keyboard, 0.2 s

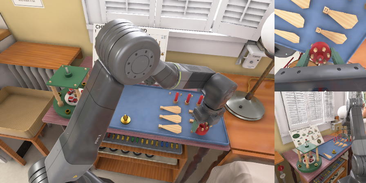R 278 591 387, -1 100 0, 95 1 31, 58. Base. Camera 643, 1 70 71, 100 -1 0

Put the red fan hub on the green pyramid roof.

> a43 r23 w15 q2 x5
